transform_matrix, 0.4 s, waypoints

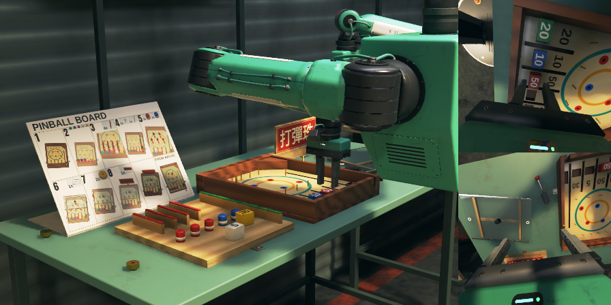R 520 -400 249, 0 0 -100, 0 100 0, 110. L 385 -95 46, 0 0 -100, 100 -1 0, 34. Base. Camera -506 1270 519, 66 -72 -23, -74 -67 -2
right matrix: -1.000 0.000 0.001 0.520 0.000 1.000 -0.004 -0.400 -0.001 -0.004 -1.000 0.249; gripper: 0.110
left matrix: 0.013 1.000 0.002 0.385 1.000 -0.013 0.001 -0.095 0.001 0.002 -1.000 0.046; gripper: 0.034
base: 0.000 0.000 0.000

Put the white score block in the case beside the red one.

right matrix: -1.000 0.000 0.002 0.520 0.000 1.000 -0.005 -0.400 -0.002 -0.005 -1.000 0.248
left matrix: 0.013 1.000 0.001 0.385 1.000 -0.013 0.001 -0.022 0.001 0.001 -1.000 0.067; gripper: 0.039
